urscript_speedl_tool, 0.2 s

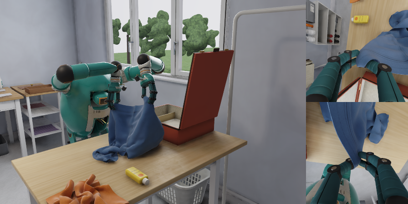R -234 395 1440, -7 99 -14, -50 -16 -85, 0, tips 0 -3 145, 12 10 146, -12 10 147. L -18 323 1283, 14 87 -48, -67 44 60, 0, tips 0 10 145, 12 -2 145, -12 -2 146. Base. Camera 624, 0 25 97, 100 1 0

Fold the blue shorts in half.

speedl(in_tool([-0.082, 0.160, -0.067, -0.09, 0.08, -0.48]), a=5) # right
rq_move(255) # right
set_thumb([0.000, 0.000, 0.000]) # right
set_index([0.000, 0.000, 0.000]) # right
set_middle([0.000, 0.000, 0.000]) # right
speedl(in_tool([0.011, 0.008, -0.063, 0.03, -0.09, 0.06]), a=5) # left
rq_move(255) # left
set_thumb([0.000, 0.000, 0.000]) # left
set_index([0.000, 0.000, 0.000]) # left
set_middle([0.000, 0.000, 0.000]) # left
set_base([0.000, 0.000, 0.00])
